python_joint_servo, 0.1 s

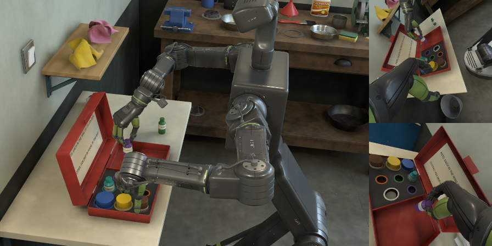R joints 77 19 -82 108 -127 71 -134, 439 69 968, 0 -1 -100, 72 70 0, 12, tips 15 32 124, 23 60 125, 6 58 125, -10 43 56, -22 42 51. L joints 55 102 -61 111 129 -65 -69, 321 401 1003, 1 1 -100, -35 94 0, 63, tips 15 -8 125, 24 -85 126, 7 -86 126, -10 -40 66, -22 -39 60. Torso joints 440. Base. Camera 37 1476 1965, 12 -84 -53, -98 -17 5
right.servo_j([1.341, 0.333, -1.429, 1.885, -2.215, 1.238, -2.341])
right.gripper.move(0.012)
right.move_thumb(0.015, 0.032, 0.124)
right.move_index(0.023, 0.060, 0.125)
right.move_middle(0.006, 0.058, 0.125)
right.move_ring(-0.010, 0.043, 0.056)
right.move_little(-0.022, 0.042, 0.051)
left.servo_j([0.966, 1.783, -1.063, 1.937, 2.246, -1.143, -1.206])
left.gripper.move(0.063)
left.move_thumb(0.015, -0.008, 0.125)
left.move_index(0.024, -0.085, 0.126)
left.move_middle(0.007, -0.086, 0.126)
left.move_ring(-0.010, -0.040, 0.066)
left.move_little(-0.022, -0.039, 0.060)
torso.move(0.440)
base.move(0.000, 0.000, 0.000)

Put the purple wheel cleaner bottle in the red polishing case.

right.servo_j([1.345, 0.224, -1.442, 1.775, -2.206, 1.195, -2.390])
right.gripper.move(0.000)
right.move_thumb(0.015, 0.045, 0.120)
right.move_index(0.022, 0.054, 0.123)
right.move_middle(0.006, 0.050, 0.122)
left.servo_j([0.966, 1.783, -1.063, 1.938, 2.246, -1.142, -1.205])
left.move_thumb(0.015, -0.007, 0.125)
left.move_little(-0.021, -0.039, 0.060)
